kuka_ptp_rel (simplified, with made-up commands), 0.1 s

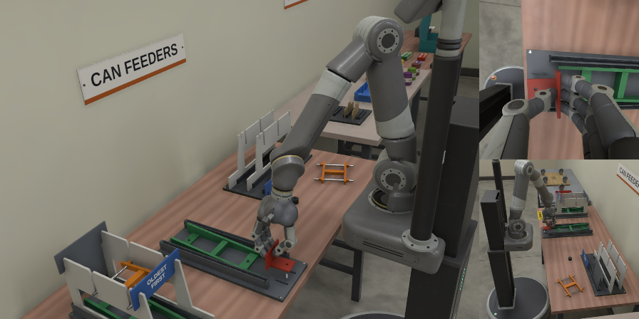R joints -9 7 39 140 -12 27 42, 314 289 901, 10 17 -98, 99 6 12, 0, tips 0 -14 175, 30 8 177, 0 9 177, -30 10 178. Torso joints 708. Base. Camera -256 1161 1748, 54 -70 -46, -81 -58 -7

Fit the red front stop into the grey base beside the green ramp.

PTP_REL {A1 -0.53, A2 0.62, A3 -0.48, A4 -0.05, A5 -0.91, A6 -0.50, A7 1.07}
